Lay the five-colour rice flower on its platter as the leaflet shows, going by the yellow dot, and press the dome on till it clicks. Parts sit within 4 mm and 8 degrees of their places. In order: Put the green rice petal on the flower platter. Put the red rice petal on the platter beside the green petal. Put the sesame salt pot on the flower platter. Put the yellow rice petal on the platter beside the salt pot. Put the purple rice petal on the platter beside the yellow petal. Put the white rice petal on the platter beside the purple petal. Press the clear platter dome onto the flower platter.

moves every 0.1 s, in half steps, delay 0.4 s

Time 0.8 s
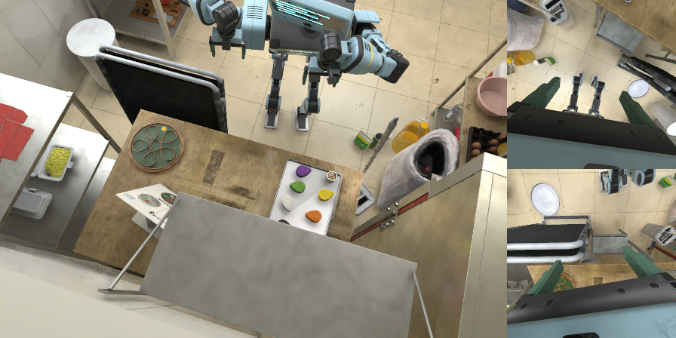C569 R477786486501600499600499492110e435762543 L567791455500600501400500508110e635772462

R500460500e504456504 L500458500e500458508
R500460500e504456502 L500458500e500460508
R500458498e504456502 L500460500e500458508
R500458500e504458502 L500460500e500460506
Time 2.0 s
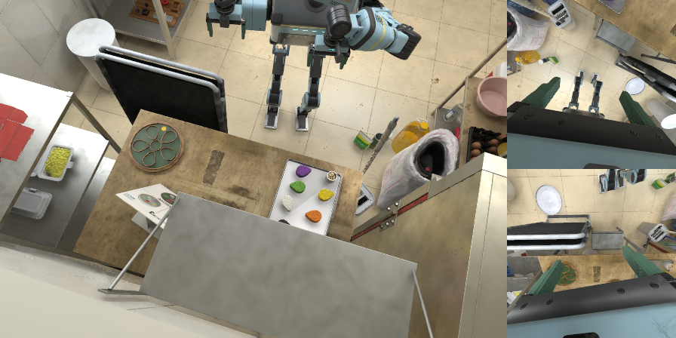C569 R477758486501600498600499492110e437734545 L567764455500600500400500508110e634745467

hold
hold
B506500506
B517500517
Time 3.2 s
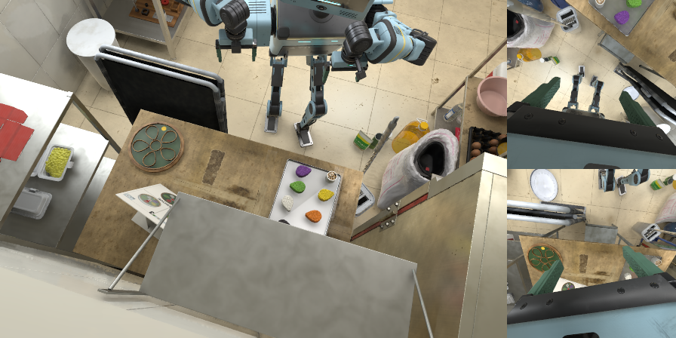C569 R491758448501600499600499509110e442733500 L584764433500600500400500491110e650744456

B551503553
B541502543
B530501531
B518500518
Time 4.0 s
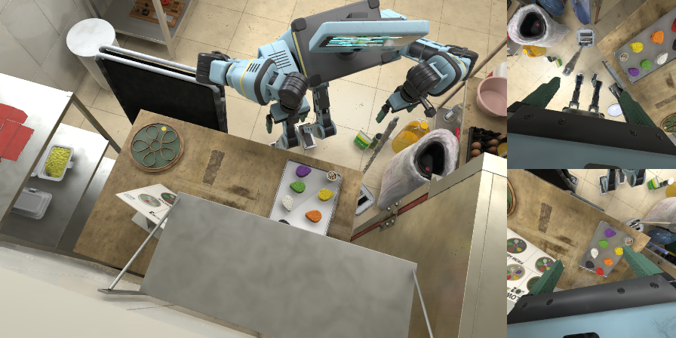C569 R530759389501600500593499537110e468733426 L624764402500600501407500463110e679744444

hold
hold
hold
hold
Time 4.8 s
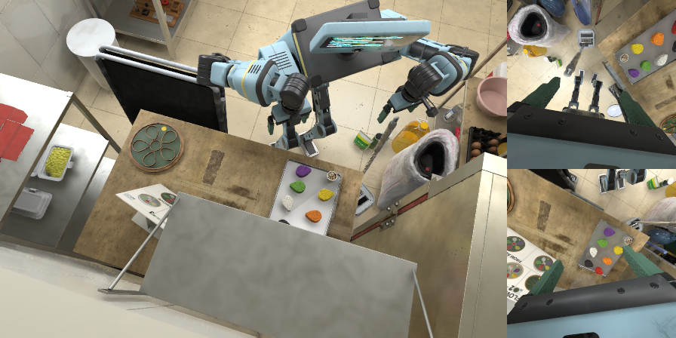C569 R530758390501600500593499537110e468733426 L624764403500600501407500463110e679744444

R486506493498514496500
R483510489498518496500e487508511
R479512487498522496500e485508515
R475514487498526496500e481512515
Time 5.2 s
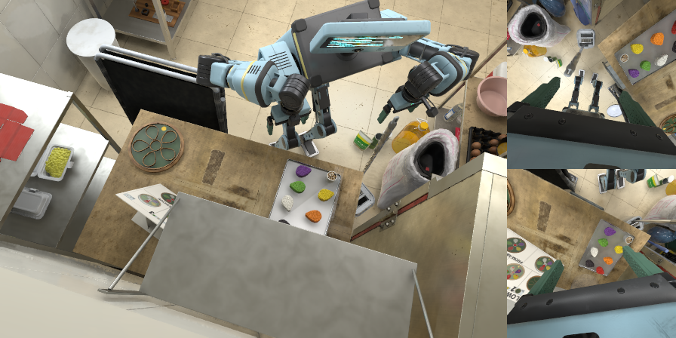C569 R529759390501600499594499533110e467734426 L624764403500600501407500463110e679744444

R471518484498530494500e479518515
R467522482498534494500e477522515
R465524480498538492500e475526515
R463528480498540492500e473528514
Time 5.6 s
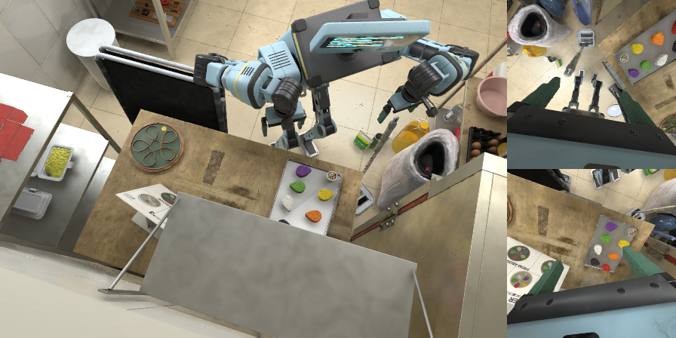C569 R524761387505600498598496518110e463736428 L624764403500600501407500463110e679744444

R463534478499542490500e473532514
R465538478501544488500e473536514
R465542478503544488500e475538513
R467546478503544488500e475542511
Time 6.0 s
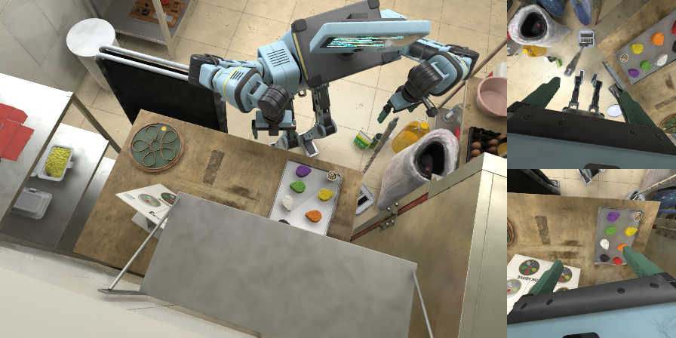C569 R517767383510599495599490490110e458742432 L624764403500600501407500463110e679744444

R471552478505546488500e476546507
R477556479507546488500e478548503
R483560477507546486500e480550501
R489562477507544486500e482552499
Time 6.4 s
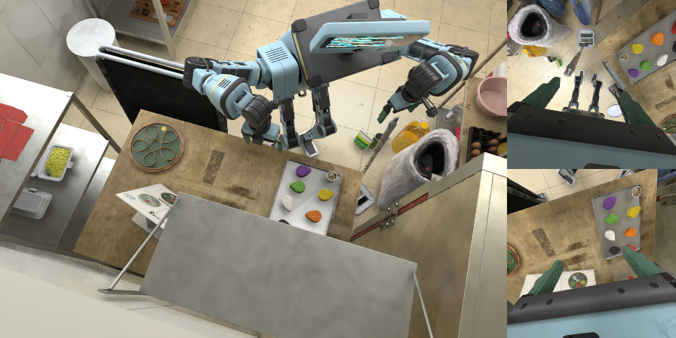C569 R510776377517598493589482458110e452750434 L624764403500600501407500463110e679744444

R497564480509542486500e486552493
R505566480511540487500e488552491
R515566481511538489500e493554484
R523566481511536489500e497550480
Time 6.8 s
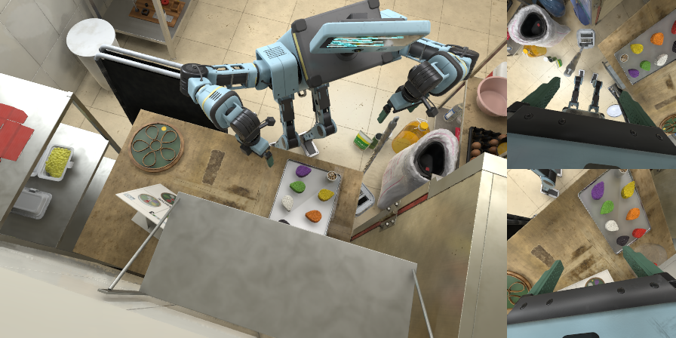C569 R506788372524597491567477430110e448761434 L624764403500600501407500463110e679744444

R531566482513534489500e501550474
R537562484513532491500e503544474
R543560486511530491500e508538468
R549556487510528493500e510538471
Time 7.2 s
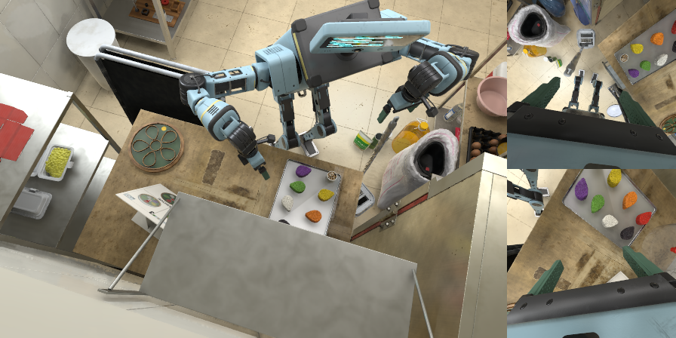C569 R509803368531595492542478412110e446772431 L624764403500600501407500463110e679744444

R553550489510526493500e514534467
R556550493510524495500e516528465 Le498500500
R558544495510522497500e516524465
R562540496508522496500e520520461
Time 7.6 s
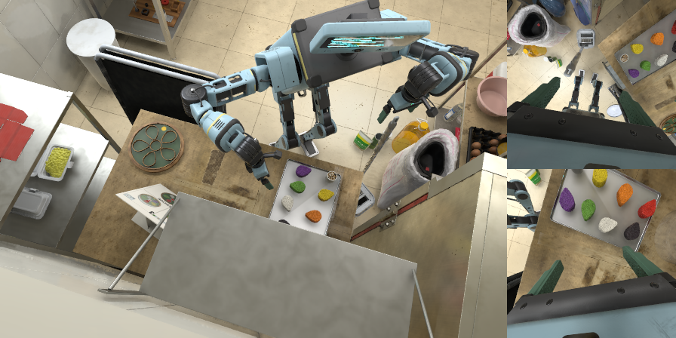C569 R518815365535593493520485403110e448781425 L624764403500600501407500463110e679744444

R558538499508518498500e520514463
R554534501506516498500e520510467
R550528503506516498500e520504469
R546526505506514500500e522502469
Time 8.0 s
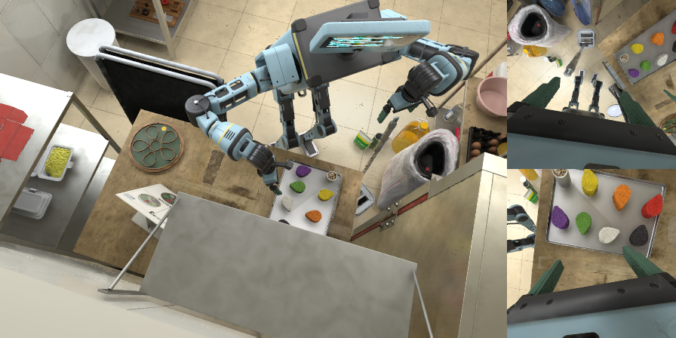C569 R530825364537593494503492400110e452787417 L624764403500600501407500463110e679744444

R544522505504512500500e522500471
R540522506504512500500e522500473
R534518506502510502500e515496479
R530516506502508502500e519494477
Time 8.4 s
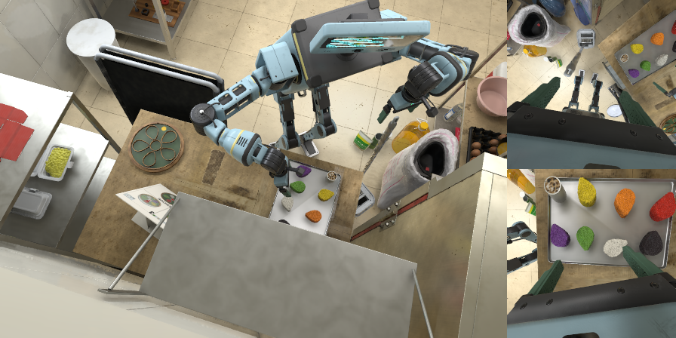C569 R541832364537593494491497400110e457788410 L624764403500600501407500463110e679744444

R526512503502508502500e515494481
R522512503502508502500e515496483
R518508503500506500500e511494489
R514508505500504500500e506494492
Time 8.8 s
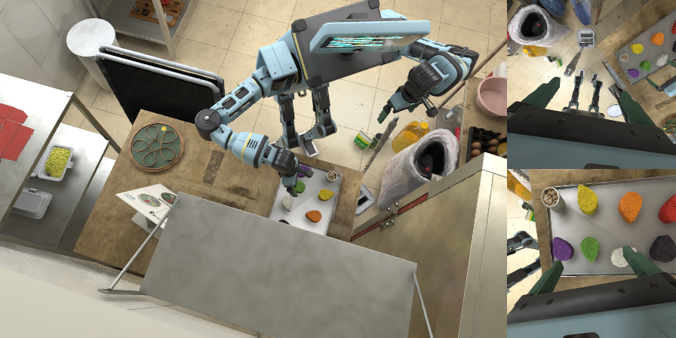C569 R549836366535593494483500401110e461788405 L624764403500600501407500463110e679744444

R510506503500504502500e506496492
R508504500e506494492
Re504500496
R502500502
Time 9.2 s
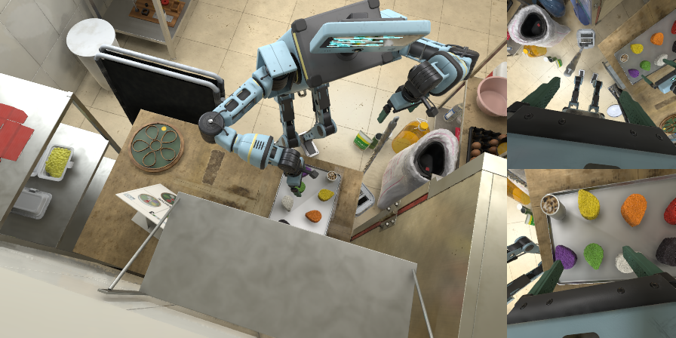C569 R553838366534594493479500402110e464786402 L624764403500600501407500463110e679744443

hold
hold
hold
R500514498500502500460
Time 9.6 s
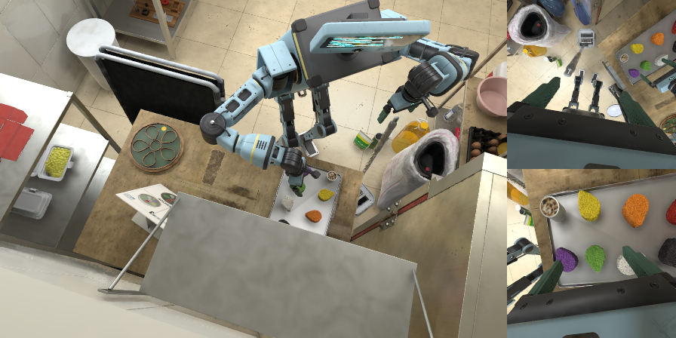C569 R554838366533594492478500403110e465786401 L624764403500600501407500463110e679744444

R498528496500502500460
R498534496500502500460
R498532496500500498472
R500532498
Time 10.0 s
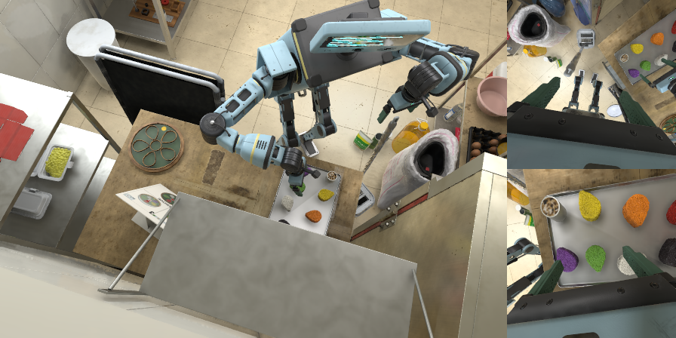C569 R554839367533594492477500403106e465787401 L624764403500600501407500463110e679744444

R498532498
R500534500
R500534500
R500530500
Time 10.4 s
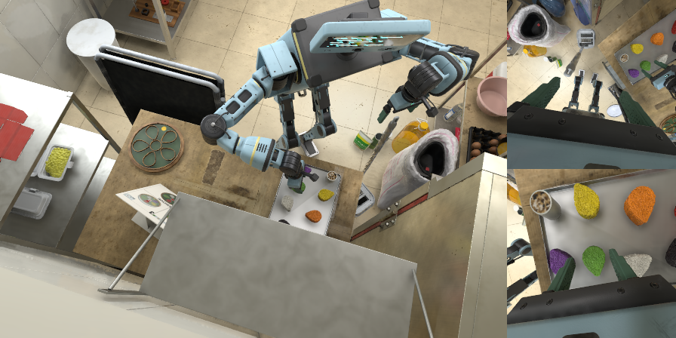C569 R554847366534594492477500403064e465789401 L624764403500600501407500463110e679744444

R500522500
R500512500
hold
R500500500
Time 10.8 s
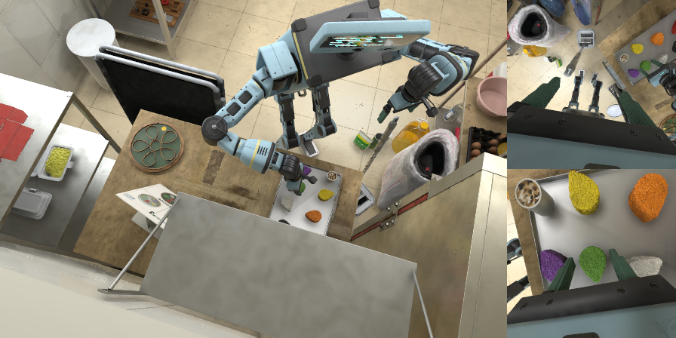C569 R554854365534594492477500403064e465791401 L624764403500600501407500463110e679744444

hold
R500500500500500500480
hold
hold
hold
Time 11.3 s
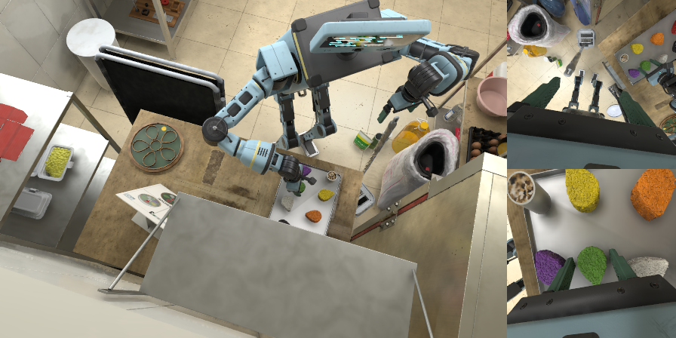C569 R554855366534594492477500403064e465792400 L624764403500600501407500463110e679744444

R500496500
R500482500e500484498
R496460500500502500500e494480504
R480432503500512500500
R455414507500522500500
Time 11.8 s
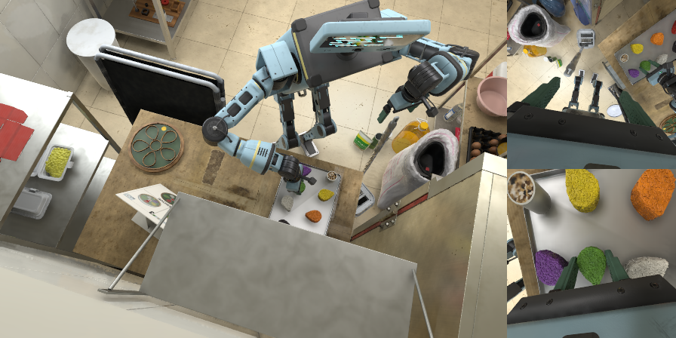C569 R554855365534594492477500403049e465792400 L624764403500600501407500463110e679744444

R419428515500532500500
R386456523500540500500
R368480526500548500500
R366494526502552502500
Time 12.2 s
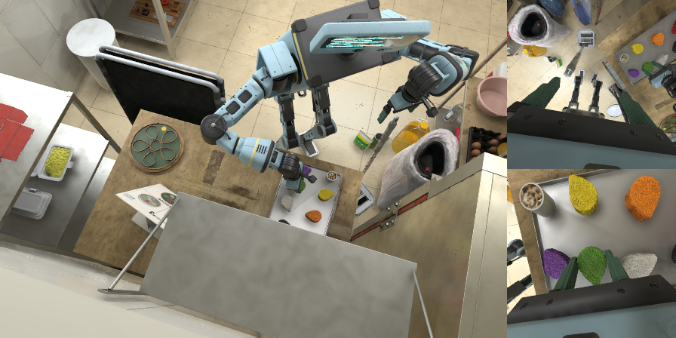C569 R551845366533594490471500404049e461787405 L624764402500600501407500463110e679744443

R366498526502556502500
R364500526500562500500e466496630
R366500526500564500500e479502623
R370500529500564502500e490502612
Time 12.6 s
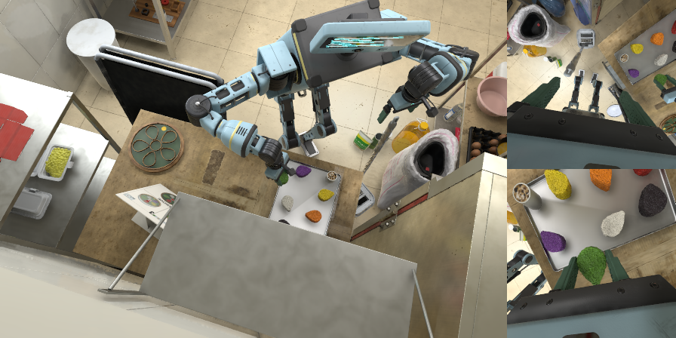C569 R526836370529594480443500418049e446784429 L623764403500600501407500463110e679744443

R372500529500566502500e498498602
R376500529500566502500e503496592
R376500529500566502500e507498579
R376500531500566500500e510498571
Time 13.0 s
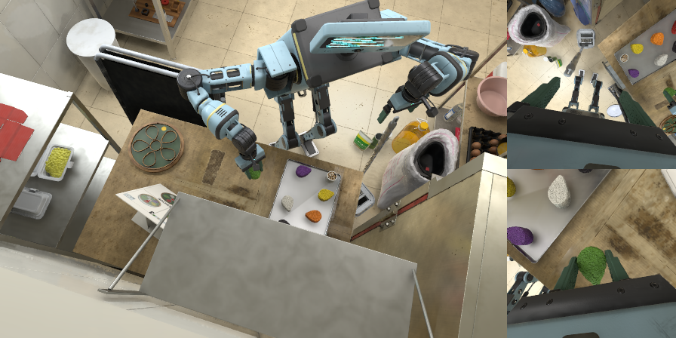C569 R497836376517594470412501452049e440784456 L624764403500600501407500463110e679744444

R380500533500566500500e511496559
R380498535500566502500e511496547
R378500537502566502500e510496539
R378500539500564502500e510496533
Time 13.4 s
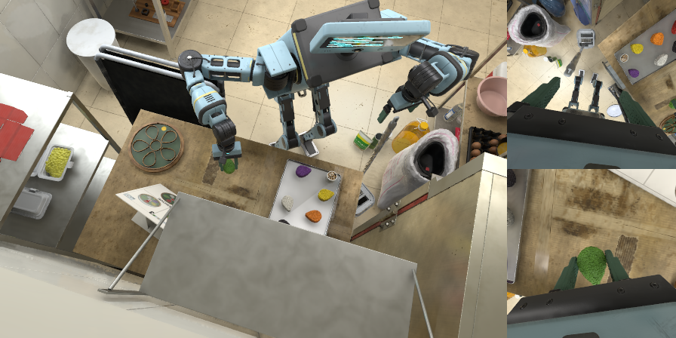C569 R470836382501594465400500499049e441784474 L624764403500600501407500463110e679744444

R375498541500564502500e507496520
R373498543500566502500e505496516
R371500545500566502500e502496506
R369500549500562502500e500500500
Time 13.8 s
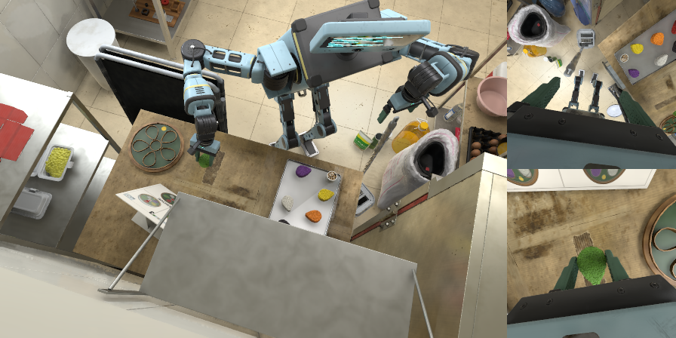C569 R444837389485594469412501547049e444783483 L624764403500600501407500463110e679744444

R369498549500558502500e497498490
R371500549502556502500e493498478
R373502547502550502500e492500471
R375506547500544502500e488504461
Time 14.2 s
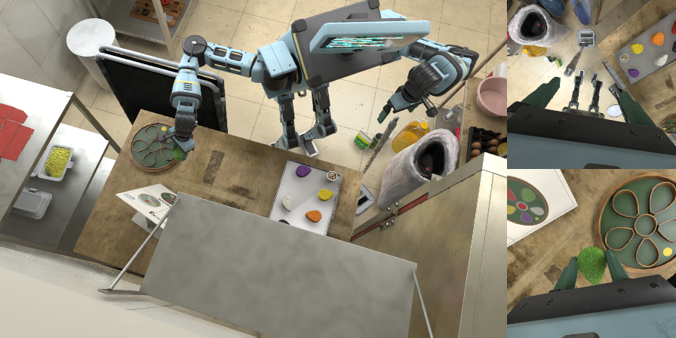C569 R417836398472594480444501583049e444782485 L624764403500600501407500463110e679744444

R392514540500534502500e490508461
R414524531500524502500e492512463
R447528517500514502500e494512472
R476526507500506502500
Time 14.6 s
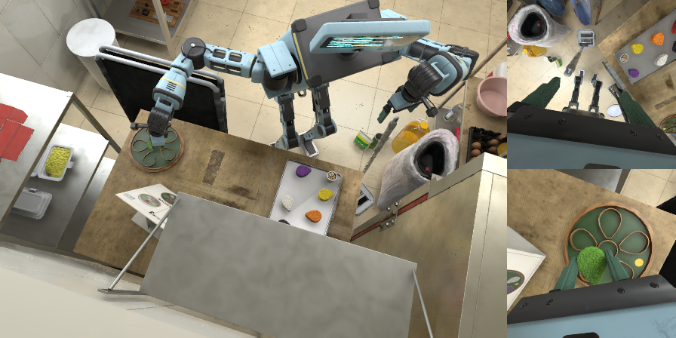C569 R389837408467594493480500598049e442783479 L624764403500600501407500463110e679744444

R494514500
R500504498
R500500498500500500500
hold
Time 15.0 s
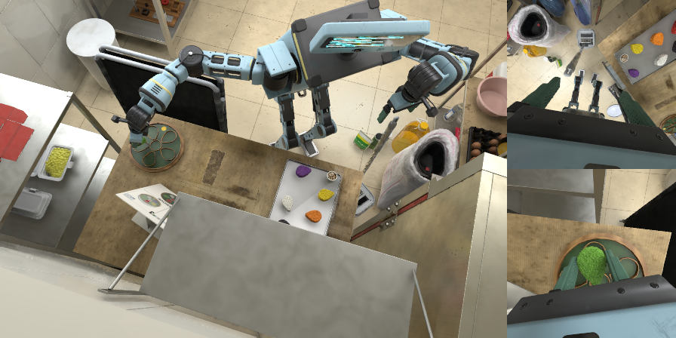C569 R373842414466594499497500600049e441785473 L623764403500600501407500463110e679744444

R500504500
R502520500500502500500
R504538500500504500500
R504538498
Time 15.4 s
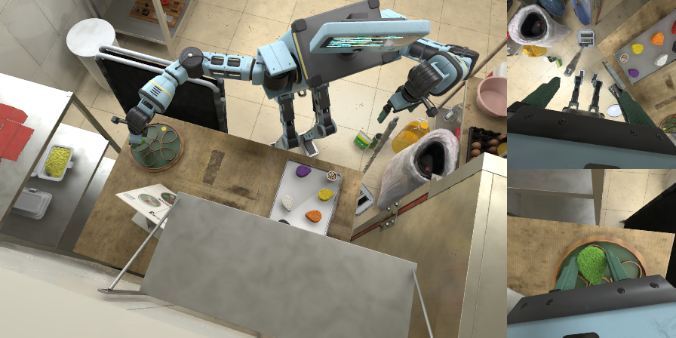C569 R372844414466594499497501600049e441785473 L624764403500600501407500463110e679744444

R502530500
R500522500
R500518502
R500512500
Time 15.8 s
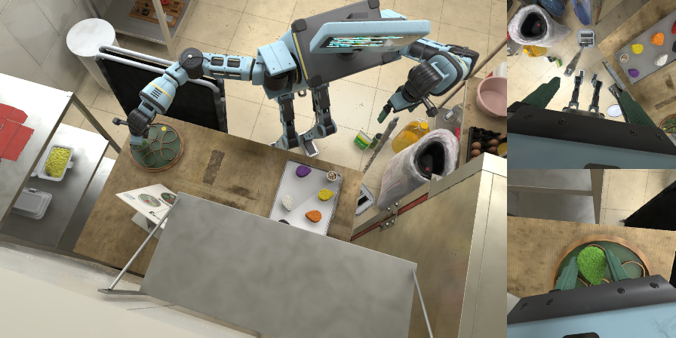C569 R373849414465594499499500600049e441787472 L624764403500600501407500463110e679744444

R500508500e500508500
R500504500e500508500
hold
hold
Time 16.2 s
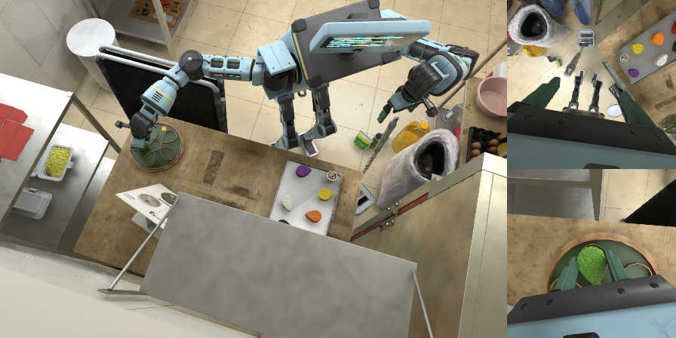C569 R373854414465594499499500600049e441788472 L624764403500600501407500463110e679744444

hold
R500504500500500500515
hold
hold
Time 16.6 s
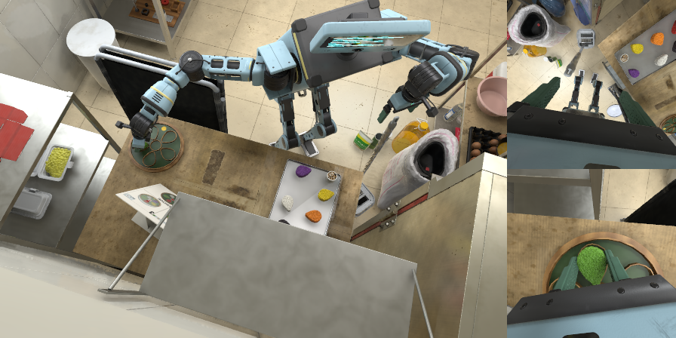C569 R373854414466594499499501600049e441789472 L624764403500600501407500463110e679744444

hold
R500496500
R500480500
R504462496
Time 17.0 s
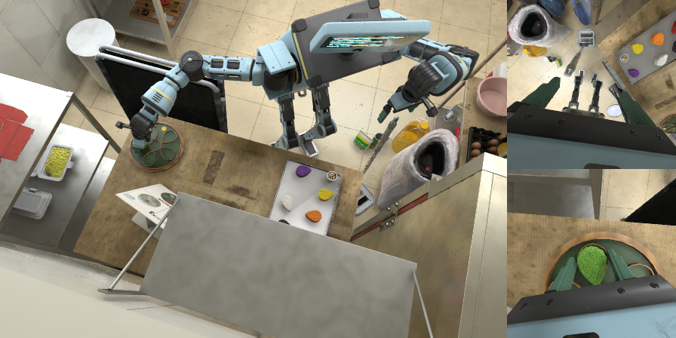C569 R373855414466594499499501600064e441789472 L624764403500600501407500463110e679744444

R525438485500502500500
R548424471500504498500e500474506
R579442452500506496500e502482504
R604470438500508496500e498490492
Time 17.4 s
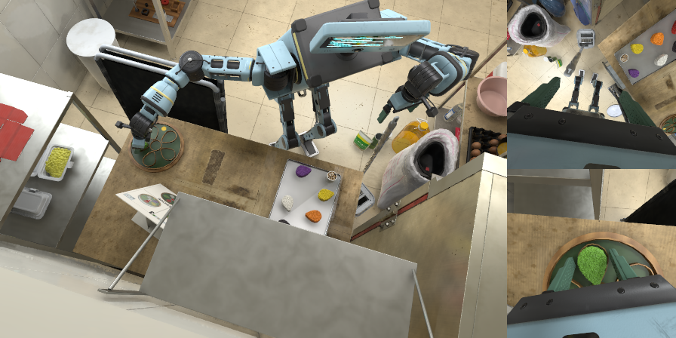C569 R373852414466594499499501600064e441787473 L624764403500600501407500463110e679744443

R616490431500508494500e497496482
R618498429500508494500e496496470
R620504429500510492500e494500458
R620504429498512492500e495502450
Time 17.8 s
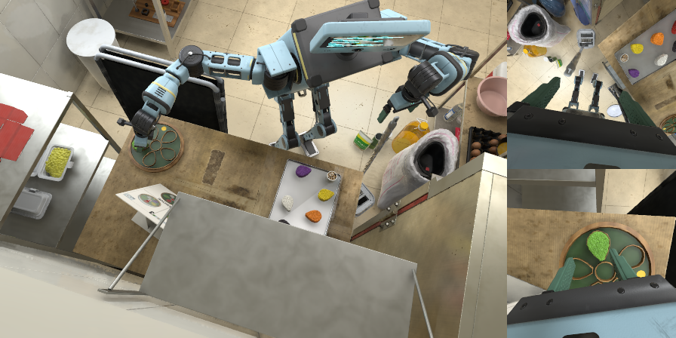C569 R386839407467594500502501600064e441783473 L624764403500600501407500463110e679744444

R620502427498512492500e495506440
R620502429500512492500e498506434
R618502431498512492500e500508428
R618504431498512492500
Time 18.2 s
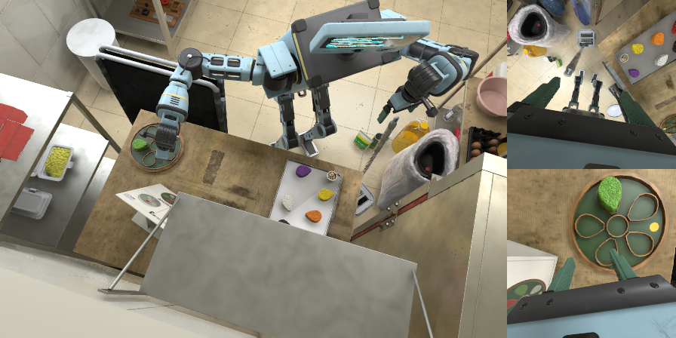C569 R411838392471596502509500600064e440782465 L624764403500600501407500463110e679744444

R618502429498512492500
R620504431498512492500
R620502431496512492500
R618502431497514490500
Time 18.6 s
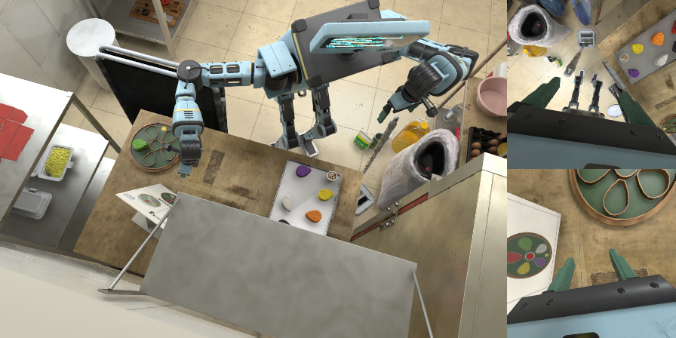C569 R437838378477597504518500598064e441784450 L624764403500600501407500463110e679744444

R616502429497514490500
R616502429496512492500
R618500429496512492500
R618500431496512492500
